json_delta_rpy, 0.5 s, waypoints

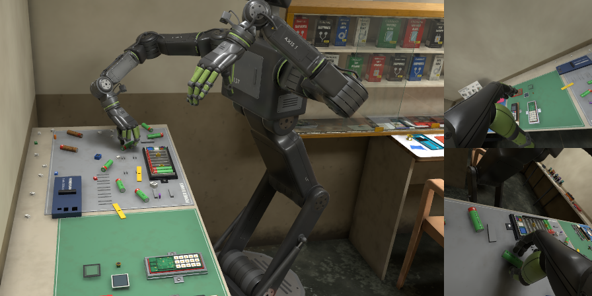R 399 -282 21, 0 -1 -100, -48 88 -1, 28, tips 15 25 124, 24 68 125, 6 68 126, -10 40 66, -22 39 60. L 447 310 411, 0 0 -100, -100 0 0, 96, tips 15 12 123, 21 -106 124, 4 -106 125, -13 -107 122, -28 -104 102. Base. Camera 1130 1315 840, -53 -73 -43, -83 56 7

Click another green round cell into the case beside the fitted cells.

{"right": {"position": {"x": 0.0, "y": 0.0, "z": -5.2}, "rotation": {"roll": 0.0, "pitch": -0.1, "yaw": 0.1}, "grip": 0.18, "thumb": {"thumb_x": 0.0, "thumb_y": 4.0, "thumb_z": 0.0}, "index": {"index_x": 0.0, "index_y": -6.1, "index_z": 0.0}, "middle": {"middle_x": 0.0, "middle_y": -7.3, "middle_z": 0.1}, "little": {"little_x": 1.1, "little_y": 0.1, "little_z": -0.7}}, "left": {"position": {"x": -0.7, "y": -0.2, "z": 0.3}, "rotation": {"roll": 0.0, "pitch": -0.1, "yaw": 0.0}}, "base": {"forward": 0.1, "left": 0.0, "turn_left": 0.0}}
